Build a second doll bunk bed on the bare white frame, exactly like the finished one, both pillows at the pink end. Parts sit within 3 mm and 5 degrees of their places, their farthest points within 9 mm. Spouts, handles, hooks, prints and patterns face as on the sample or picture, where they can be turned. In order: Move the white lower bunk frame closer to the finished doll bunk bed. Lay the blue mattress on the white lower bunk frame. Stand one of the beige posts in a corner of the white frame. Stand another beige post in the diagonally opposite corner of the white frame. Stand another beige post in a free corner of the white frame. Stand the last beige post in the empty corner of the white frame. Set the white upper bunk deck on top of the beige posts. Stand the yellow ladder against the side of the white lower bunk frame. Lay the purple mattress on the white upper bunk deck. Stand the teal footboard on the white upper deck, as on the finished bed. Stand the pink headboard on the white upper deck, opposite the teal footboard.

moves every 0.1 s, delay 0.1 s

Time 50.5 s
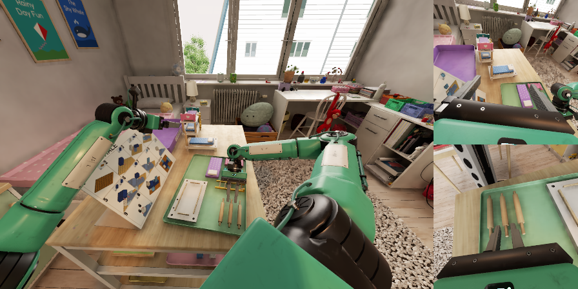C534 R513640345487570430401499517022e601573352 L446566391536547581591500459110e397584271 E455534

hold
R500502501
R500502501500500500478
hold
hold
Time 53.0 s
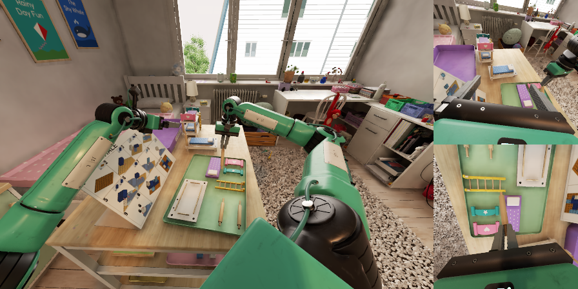C534 R504603408484599507401484495007e590574360 L446566391536547581591500459110e397584271 E455534

R491496558520497500500
R492498557520497499500
R492499558520497499500
R491501558520496499500
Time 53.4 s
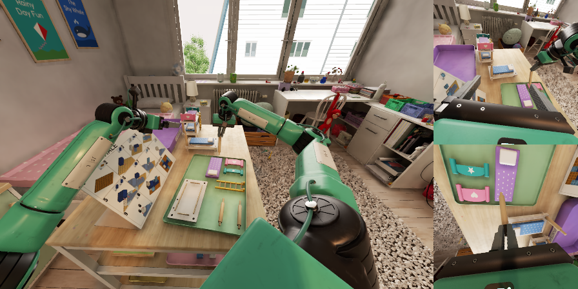C534 R501600429484594530402487487007e583577364 L447566391536547581591500459110e397584271 E455534

R491503558521496499500
R491505557521497498500
R491507555520498498500
R492509548517498498500
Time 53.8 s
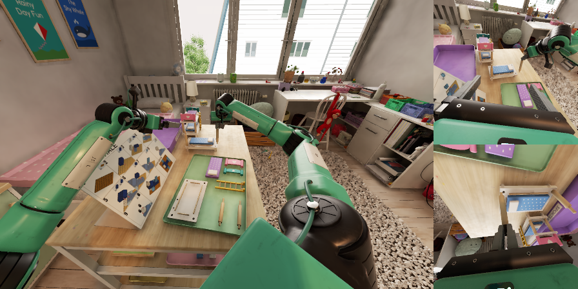C534 R497600453484581556402494480007e575580367 L447566391536547581591500459110e397584271 E455534

R494512538513498498500
R497512524509498499500
R498511512
hold
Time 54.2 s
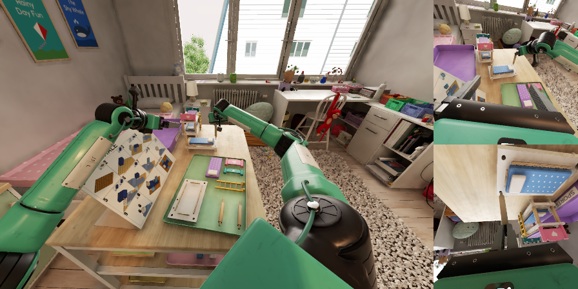C534 R495604467484571569403500478007e571583368 L447566391536547581591500459110e397584271 E455534

R499504503
R499503502500500500500
hold
hold
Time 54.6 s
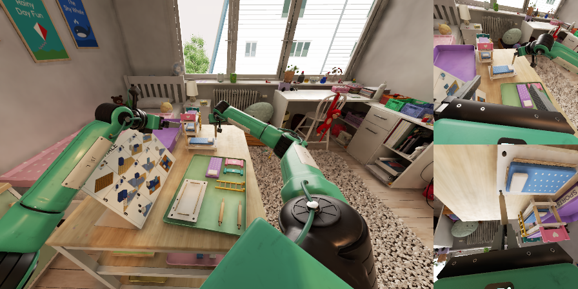C534 R495604467484571569403500477007e571583368 L447566391536547581591500459110e397584271 E455534

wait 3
R500503502
R501503503
R501504504500500501500
R501505504499500501500
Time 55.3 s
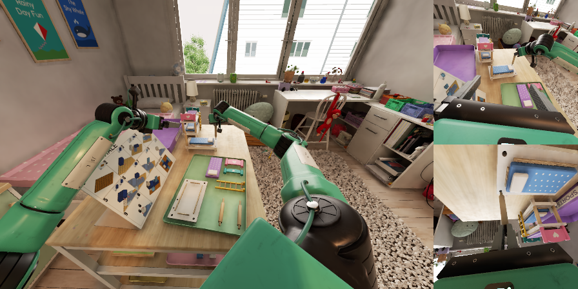C534 R495605468484571569403499477007e571583368 L447566391536547581591500459110e397584271 E455534

R501507503
R500509503
R500511502
R500512502
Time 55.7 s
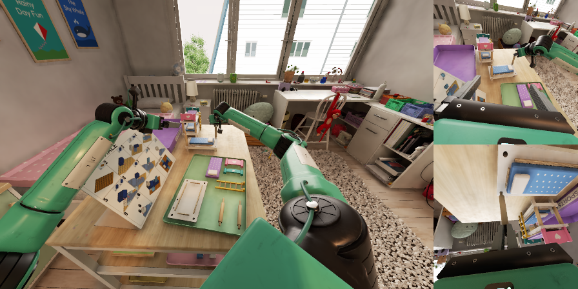C534 R496607468483571568403499478007e570584368 L447566391536547581591500459110e397584271 E455534

R500513502
R500515502
R500515502499500500500
R500515502
